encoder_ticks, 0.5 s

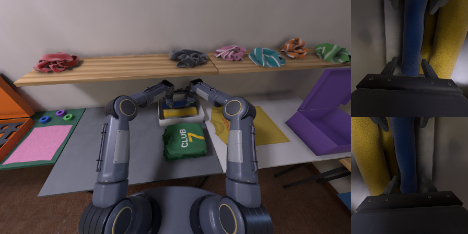R joints -3 64 20 48 -41 49 -74, 745 -83 70, 44 16 -88, 88 11 46, 64. L joints -10 65 17 50 -50 51 -48, 730 40 69, 46 -5 -89, -88 -11 -46, 66. Torso joints 400. Base. Head 0 48. Camera 54 0 652, 67 0 -74, 0 -100 0
2019,2774,2272,2596,1585,2610,1206,64,1937,2784,2242,2622,1478,2630,1506,66,400,0,0,2048,2049,2594

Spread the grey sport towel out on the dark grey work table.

1998,2575,2178,2937,1491,2350,1392,62,1860,2617,2138,2926,1303,2459,1791,62,401,0,0,2048,2051,2593
